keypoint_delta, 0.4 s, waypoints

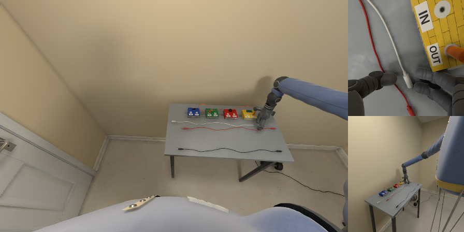R 653 894 584, 4 98 -17, 47 13 87, 32, tips 0 -28 159, 15 26 160, -15 26 160. Base. Camera 901, 0 80 60, 100 1 0

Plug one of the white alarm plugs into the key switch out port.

R500501499505501508495499491t500505500i500494500m500495500 B500500500
